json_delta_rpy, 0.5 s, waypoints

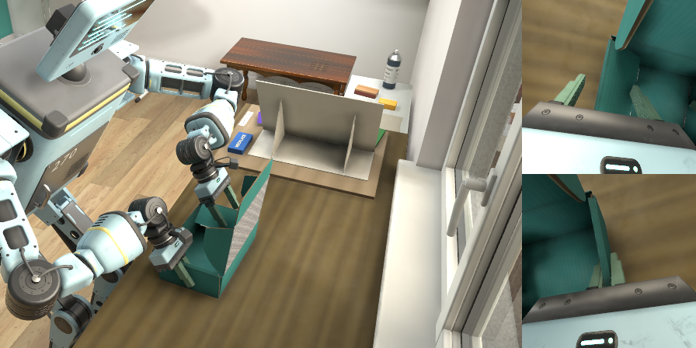R 511 -125 31, 54 0 -84, 0 -100 0, 8. L 511 108 73, 52 0 -85, 1 -100 0, 81. Base. Camera 951 -975 1002, -26 79 -56, 93 35 7

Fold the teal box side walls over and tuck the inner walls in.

{"right": {"position": {"x": 0.2, "y": 1.1, "z": -1.2}, "rotation": {"roll": 0.4, "pitch": 0.3, "yaw": 0.1}, "grip": 0.00}, "left": {"position": {"x": 0.5, "y": 1.0, "z": -36.6}, "rotation": {"roll": -0.1, "pitch": -0.2, "yaw": 0.0}, "grip": 0.40}, "base": {"forward": 0.1, "left": 0.1, "turn_left": 0.0}}
